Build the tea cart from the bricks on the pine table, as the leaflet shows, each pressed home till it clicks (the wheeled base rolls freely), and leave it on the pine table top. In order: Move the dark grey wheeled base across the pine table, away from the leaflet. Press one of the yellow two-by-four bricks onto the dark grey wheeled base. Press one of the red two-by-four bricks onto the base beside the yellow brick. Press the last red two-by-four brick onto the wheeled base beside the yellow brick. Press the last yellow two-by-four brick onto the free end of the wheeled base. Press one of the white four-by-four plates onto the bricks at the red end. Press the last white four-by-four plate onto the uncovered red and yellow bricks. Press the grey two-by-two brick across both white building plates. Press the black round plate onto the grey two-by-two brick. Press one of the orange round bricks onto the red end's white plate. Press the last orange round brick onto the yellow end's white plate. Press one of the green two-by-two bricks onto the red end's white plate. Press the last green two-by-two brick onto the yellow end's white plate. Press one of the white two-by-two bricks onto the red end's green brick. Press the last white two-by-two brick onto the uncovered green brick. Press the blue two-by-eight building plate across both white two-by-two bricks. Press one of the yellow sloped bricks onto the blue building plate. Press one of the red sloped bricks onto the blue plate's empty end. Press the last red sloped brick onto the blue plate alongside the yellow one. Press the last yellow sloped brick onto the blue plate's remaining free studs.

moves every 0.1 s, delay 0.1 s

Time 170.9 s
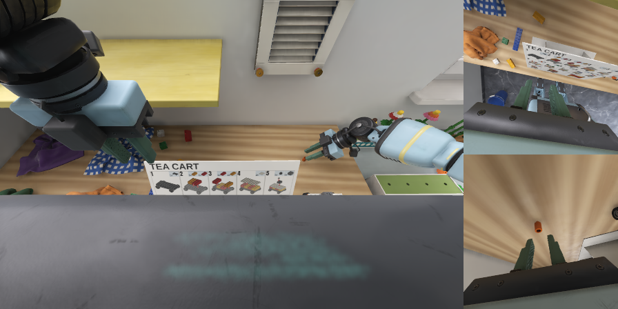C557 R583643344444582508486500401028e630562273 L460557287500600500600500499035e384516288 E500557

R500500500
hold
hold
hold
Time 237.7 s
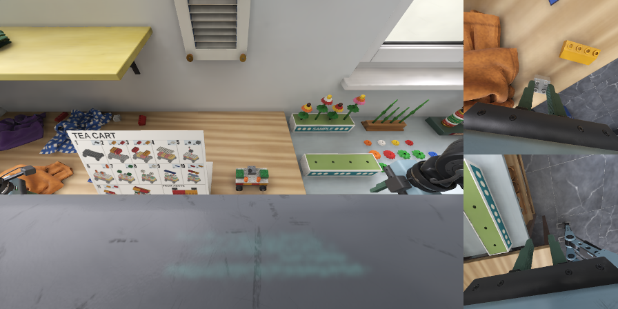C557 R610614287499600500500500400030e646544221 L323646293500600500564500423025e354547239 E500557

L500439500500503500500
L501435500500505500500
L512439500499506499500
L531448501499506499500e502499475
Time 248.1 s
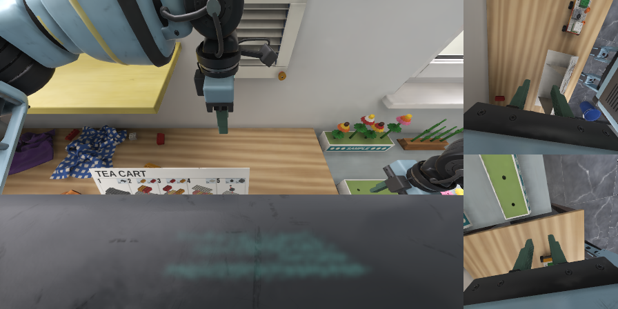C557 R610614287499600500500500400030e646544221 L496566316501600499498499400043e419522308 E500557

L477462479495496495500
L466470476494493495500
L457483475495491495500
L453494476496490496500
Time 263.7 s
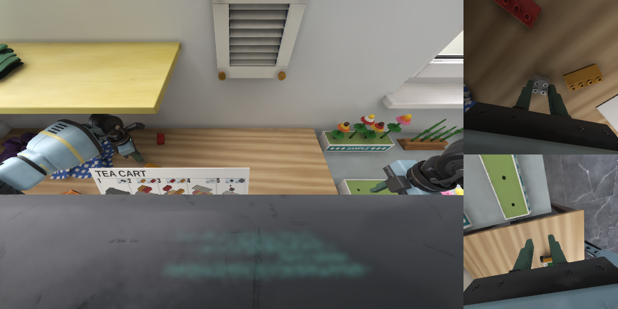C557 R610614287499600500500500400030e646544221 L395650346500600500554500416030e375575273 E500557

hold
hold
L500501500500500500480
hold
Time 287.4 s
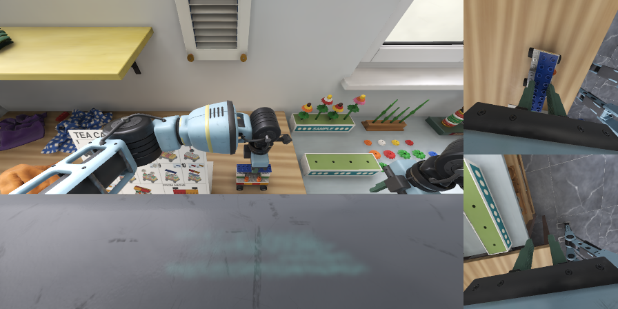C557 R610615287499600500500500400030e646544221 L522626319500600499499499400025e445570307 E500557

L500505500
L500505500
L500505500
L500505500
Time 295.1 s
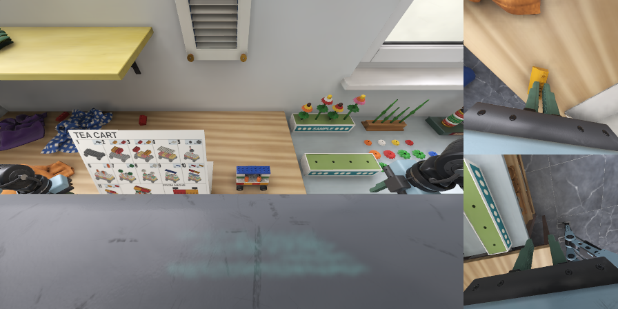C557 R610615287499600500500500400030e646544221 L349650297500600500578500563009e354547236 E500557

L500460500500503500500
L500445500500507500500e498481477
L500437500500513500500e500482474
L505436500500517500500
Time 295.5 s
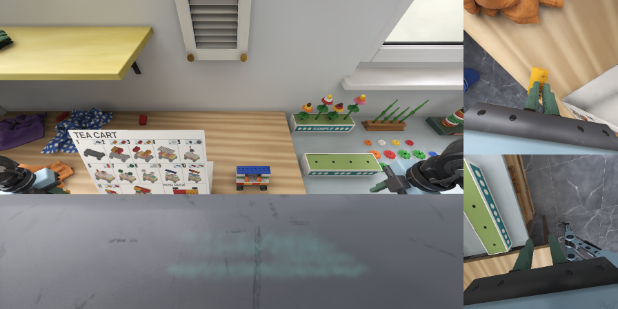C557 R610614287499600500500500400030e646544221 L349635297500600500581500559009e354540230 E500557

L519443500500518500500
L537454499499519500500
L553468500499519500500
L562482500499519499500
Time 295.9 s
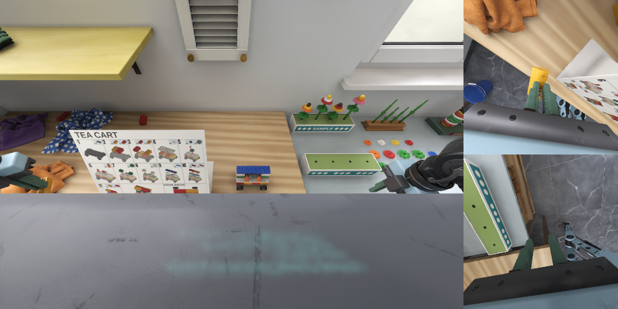C557 R610615288499600500500500400030e646544221 L357611297499600501593500535009e354535222 E500557

L566492500499519499500
L567494499500519499500
L567494499500518499500
L567494500500518499500
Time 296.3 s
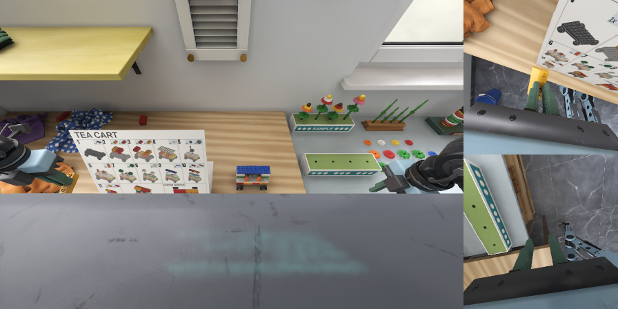C557 R610615288499600500500500400030e646544221 L384605296500600500600500508009e354536226 E500557

L567494500500519500500
L567494500500519500500
L567494501499519500500e513524562
L566494502499519499500e522521568
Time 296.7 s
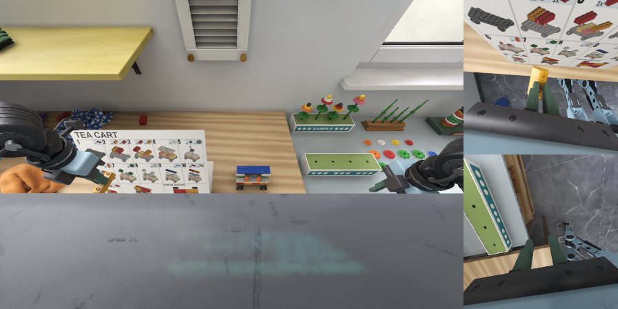C557 R610615288499600500500500400030e646544221 L412602296499600501598501480009e355545244 E500557

L566493506500519499500
L565493510500518499500
L565494515500518500500
L565494517500519500500e556509564
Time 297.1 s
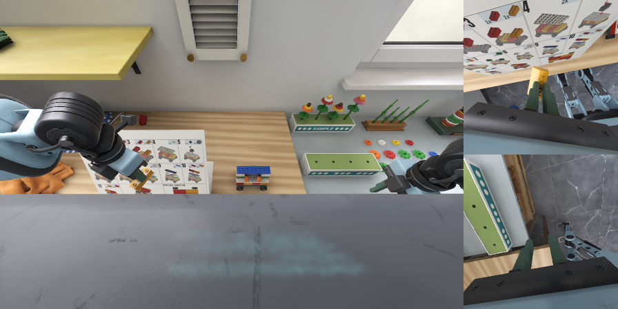C557 R610614287500600500500500400030e646544221 L440599298500600500589500454009e368554273 E500557

L565493518500519499500e557494556
L565493519500519499500e558488548
L564494519500519500500e561491541
L564493519500519500500
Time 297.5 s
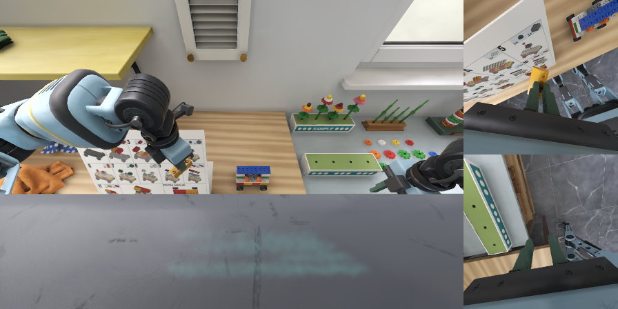C557 R610615287500600500500500400030e646544221 L468596305499600500572500431009e392554298 E500557

L564493519500519499500
L564494519500519499500
L563500518501519499500
L562508517501519499500
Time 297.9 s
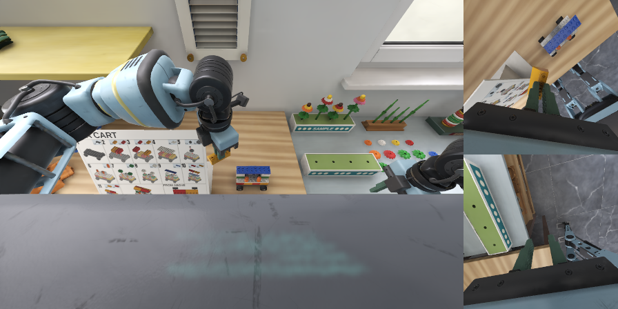C557 R610614287500600500500500400030e646544221 L496593313499600499550500414009e420551310 E500557

L555525515500519499500
L546541512500519499500
L537552508500519499500
L530553506501518499500
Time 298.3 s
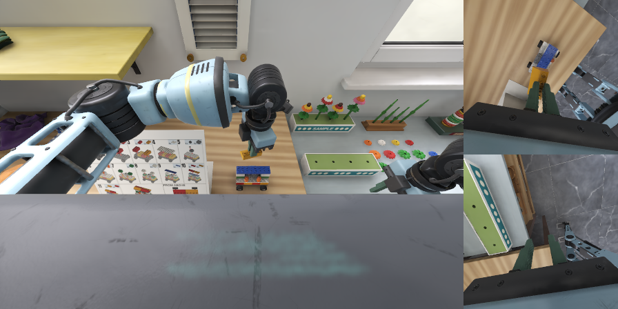C557 R610615287499600500500500400030e646544221 L519602319499600499524500403009e443554311 E500557

L520542504501516499500
L512528502500513499500
L505514502500507499500
hold
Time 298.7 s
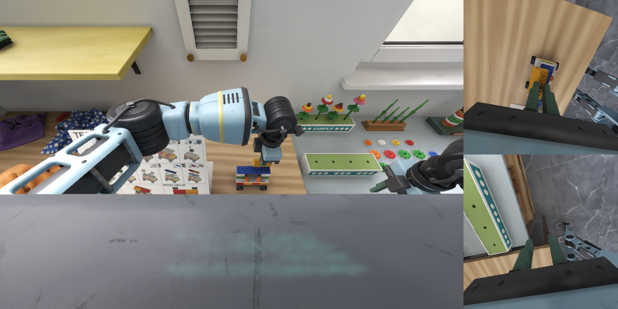C557 R610614287499600500500500400030e646544221 L529620320499600500501500400009e453561308 E500557

hold
hold
hold
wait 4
L500502499
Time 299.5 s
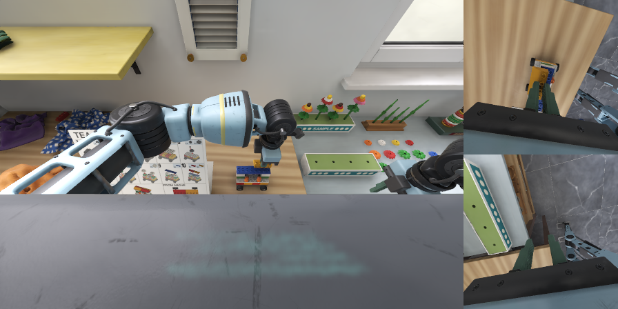C557 R610614287499600500500500400030e646544221 L529621320500600500499500400009e453562308 E500557

L500504499
L500504500
L500504500
L500505500
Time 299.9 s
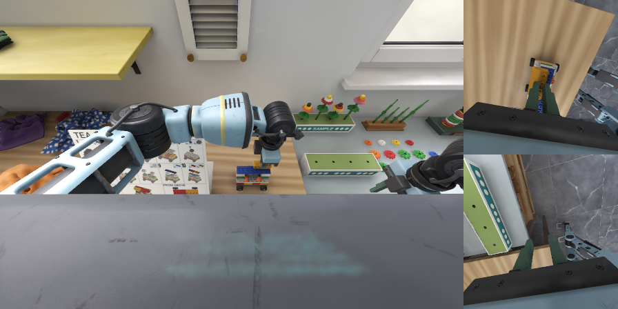C557 R610614287499600500500500400030e646544221 L529622320500600500499500400009e453562308 E500557

L500505500
L500506500
L500508500
hold
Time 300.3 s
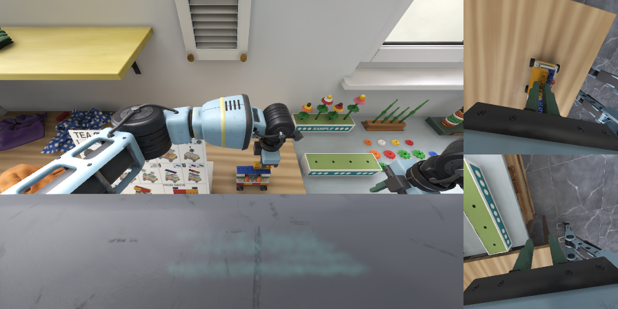C557 R610614288499600500500500400030e646544221 L530624320500600500499500400009e453563308 E500557

hold
L499503500
L499501500
hold
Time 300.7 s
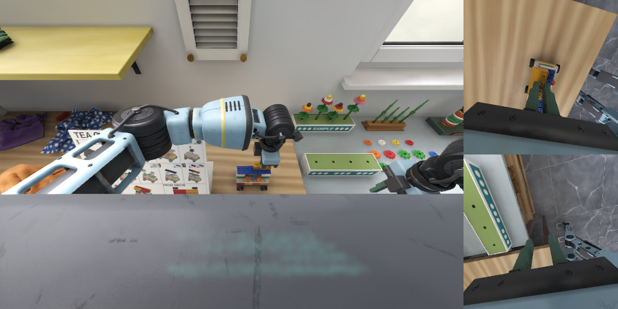C557 R610615287499600500500500400030e646544221 L530624320500600500499500400009e453563308 E500557

hold
hold
L499501500500499500540
L499501500500499500540
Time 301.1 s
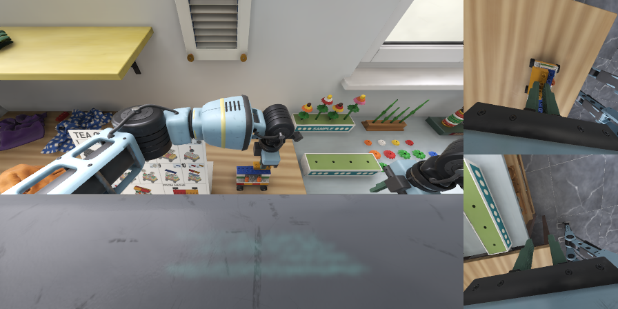C557 R610614287499600500500500400030e646544221 L530624320500600500499500400009e453563308 E500557

L500501500499500500540
L501500500499500500540
L500499500500500500534
hold
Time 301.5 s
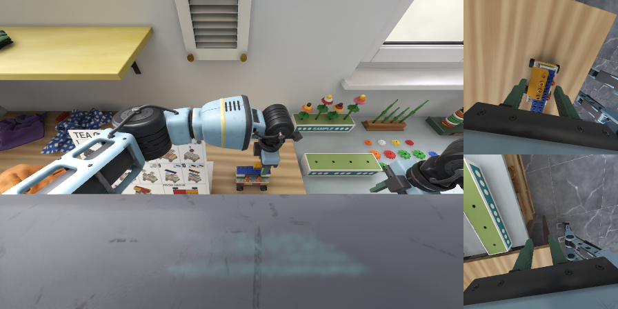C557 R610614287499600500500500400030e646544221 L530624320500600500500500400063e453563308 E500557

hold
hold
L500497500
L499490499
L491482494500500499500
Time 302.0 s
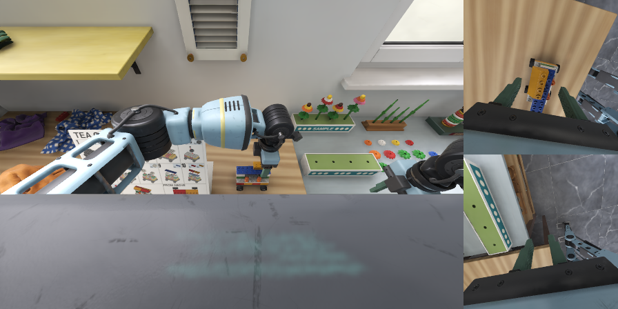C557 R610614287499600500500500400030e646544221 L529624320500600500499500400075e453563308 E500557

L479477485499500497500
L468476478498500496500
L462478475498500495500
L459483474497499495500
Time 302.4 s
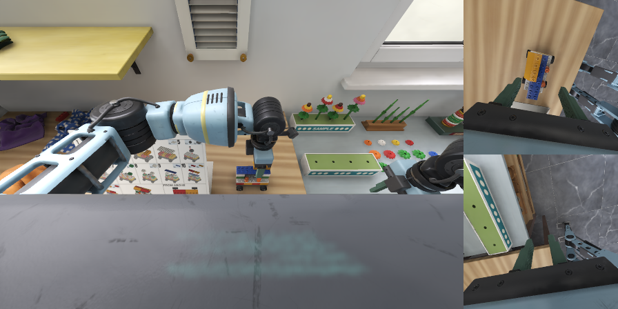C557 R610614287499600500500500400030e646544221 L521615315504600499499499400075e442560310 E500557

L456489473496499495500
L455494474496499495500
L453498476496499496500
L452501478495499496500
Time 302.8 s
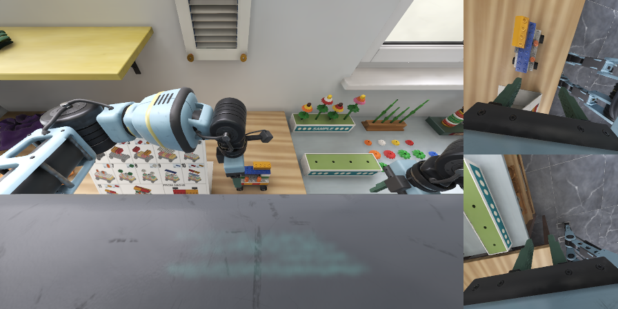C557 R610615287499600500500500400030e646544221 L506610305511599496500496400075e419561308 E500557

L452504481495499496500
L451506484495499497500
L449507486496500497500
L449507488496500497500
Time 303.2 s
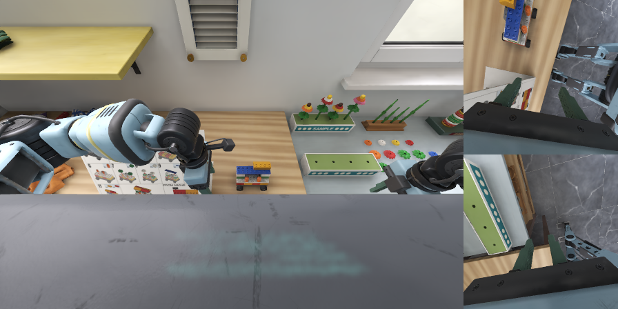C557 R610614287499600500500500400030e646544221 L482611296518598489502489401075e395563298 E500557

L449507490496500498500
L449507491497500498500
L449506492498500498500
L450506492498500499500
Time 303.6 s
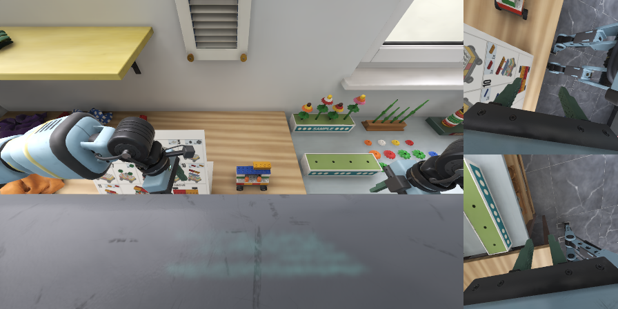C557 R610614287499600500500500400030e646544221 L463613292521597485501484401075e374561279 E500557

L450506491499500499500
L449506490500499499500
L449506489501499499500
L449506489502499500500
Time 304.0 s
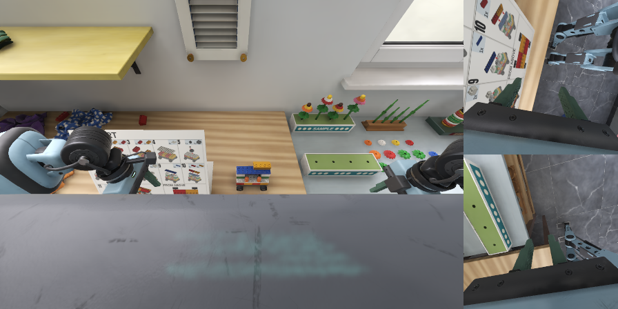C557 R610614287499600500500500400030e646544221 L438616288524596483501483402075e359554256 E500557

L449505488502499500500
L450505487503499500500
L450505486504499500500
L450505485505498501500e501476452
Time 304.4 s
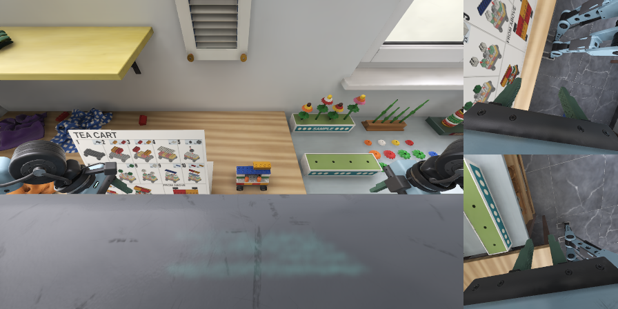C557 R610614287499600500500500400030e646544221 L416619283525596487503486401075e354543234 E500557

L451505484506498501500
L452505484506499501500
L453504483506499502500
L464505487506500502500
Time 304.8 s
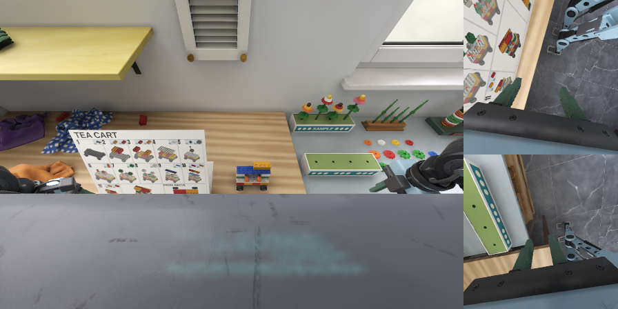C557 R610615288499600500500500400030e646544221 L398621277525597495505494400075e355532215 E500557

L481510493
L494511498
hold
hold
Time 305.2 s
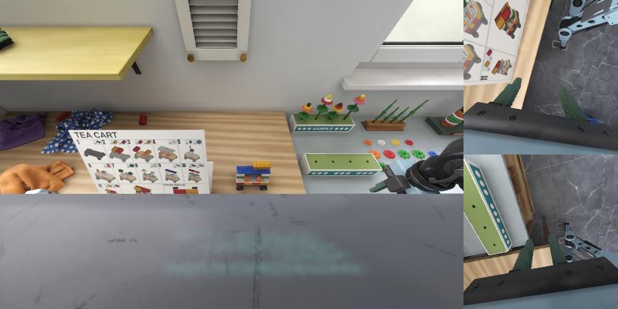C557 R610615288499600500500500400030e646544221 L385624273523597501505500400075e357529209 E500557

hold
hold
B502503500
B505507500
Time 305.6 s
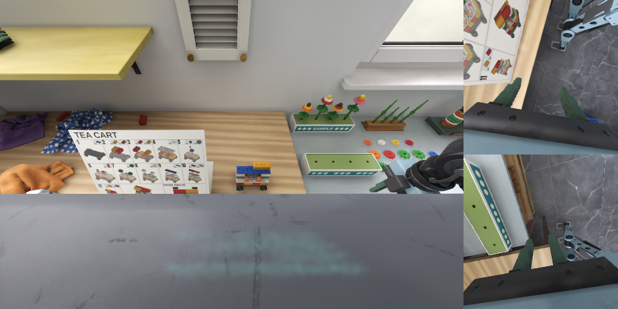C557 R610615288499600500500500400030e646544221 L385625273523597501505500400075e357529209 E500557

B508511500
B510515500
B513520500
B515524500
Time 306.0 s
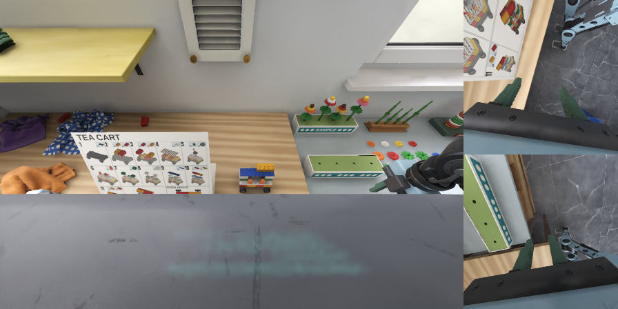C557 R610615288499600500500500400030e646544221 L385624273523597501505500400075e357529209 E500557

B518527500
B520530500
B522533500
B523535500
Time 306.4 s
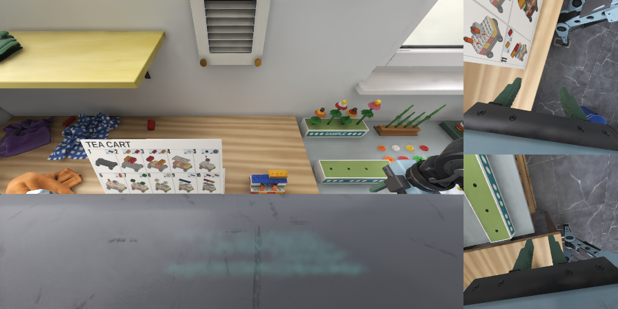C557 R610615288499600500500500400030e646544221 L385624273523597501505500400075e357529209 E500557

B524537500
B524538499
B525538499
B525538500
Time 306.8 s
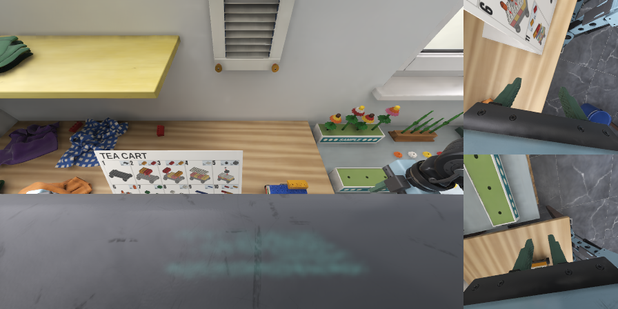C557 R610615288499600500500500400030e646544221 L385625273523597501505500400075e357529209 E500557

B525537500
B524536500
B523535500
B521533500
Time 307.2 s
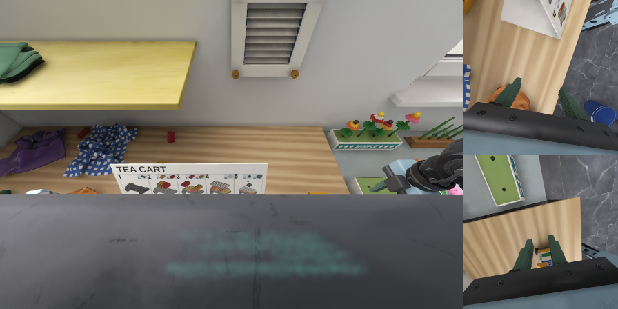C557 R610615288499600500500500400030e646544221 L385625273523597501505500400075e357529209 E500557

B519530500
B517526500
B515522500
B512518500
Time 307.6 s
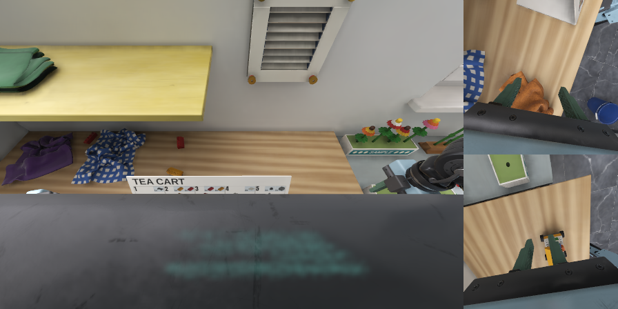C557 R610615287500600500500500400030e647544221 L385625273523597501505500400075e357529209 E500557

B510515500
B507511500
hold
hold
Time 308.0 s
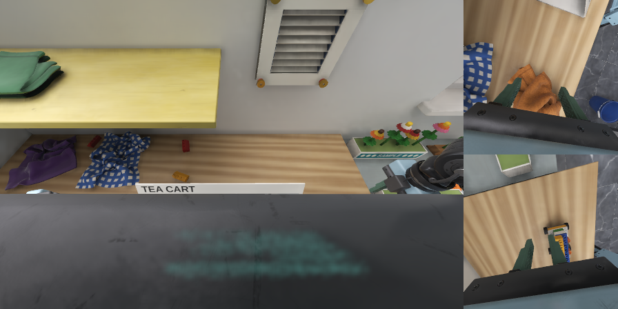C557 R610615287500600500500500400030e647544221 L385625273523597501505500400075e357529209 E500557

hold
hold
hold
hold
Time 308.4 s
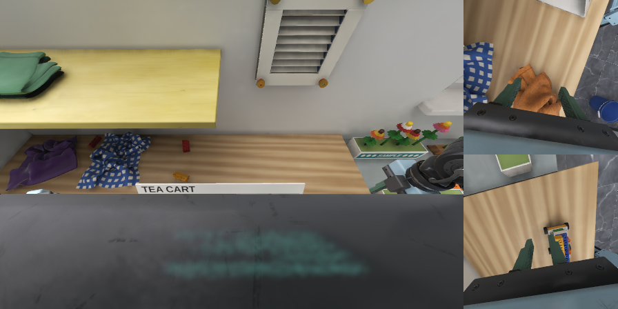C557 R610615288499600500500500400030e646544221 L385624273523597501505500400075e356529209 E500557

L508500508500499495500
L518501518501497491500
L530503534501496487500
L540505546502495484500
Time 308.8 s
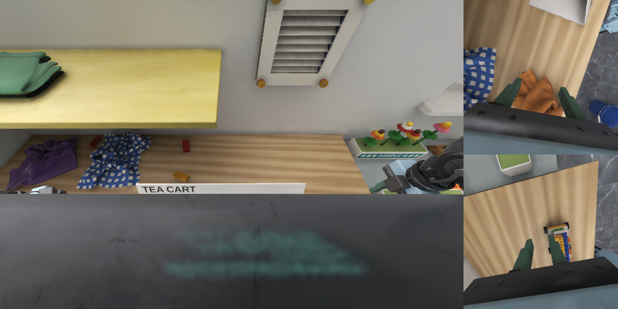C557 R610615288499600500500500400030e646544221 L389625277530596502507500400075e356531212 E500557

L546509553502495483500
L548513554503495483500
L547517553503495482500
L543519548503495483500
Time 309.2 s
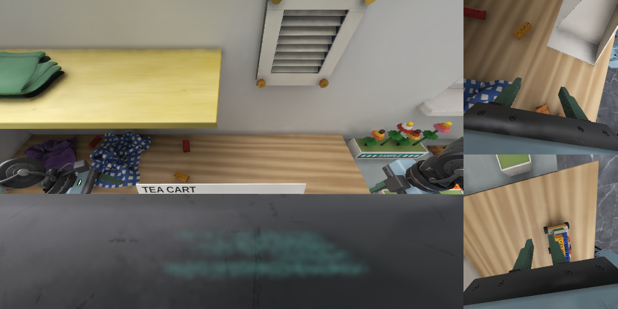C557 R610615288499600500500500400030e646544221 L408628298551585507514500401075e354543232 E500557

L532516536503496486500
L520510524503497489500
L508505511502498494500
hold
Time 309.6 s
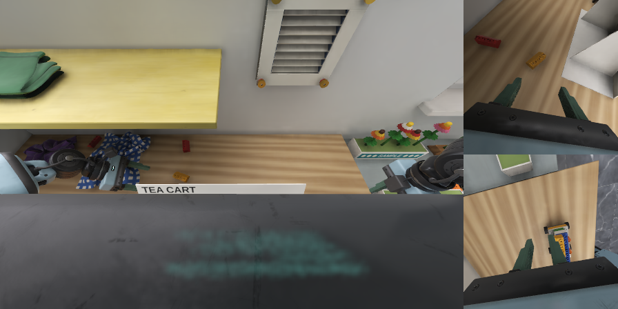C557 R610615288499600500500500400030e646544221 L422635314568572513520499402075e357553247 E500557

L500500500501499500500
hold
hold
hold
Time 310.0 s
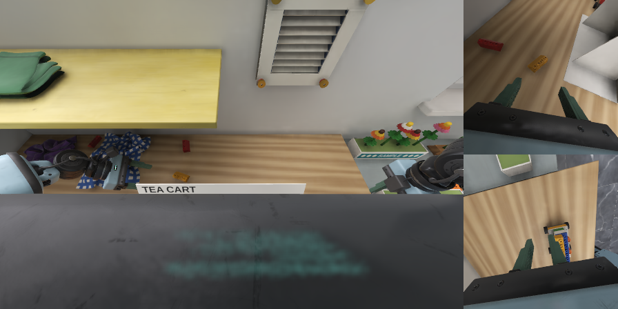C557 R610615288499600500500500400030e646544221 L423635315569571515521500402075e357554248 E500557

hold
L500500499
hold
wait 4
Le500504497
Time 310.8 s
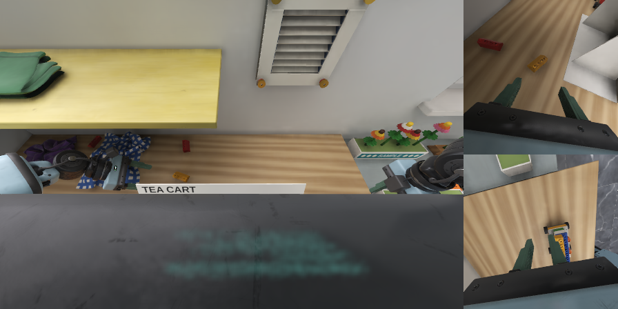C557 R610615288499600500500500400030e646544221 L423635314569571515521500402075e357554247 E500557

hold
Le500506495
hold
Le501509496
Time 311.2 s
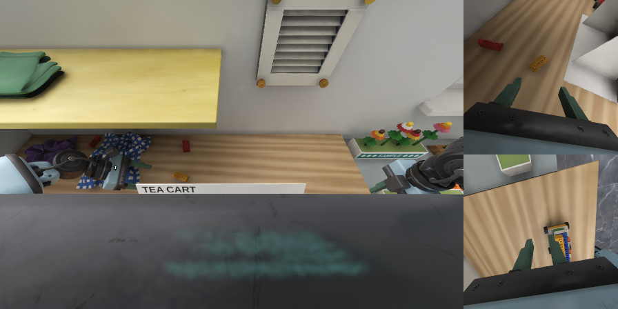C557 R610615288499600500500500400030e646544221 L423635314569571515521500402075e357556246 E500557

hold
Le501509495
hold
Le501509495
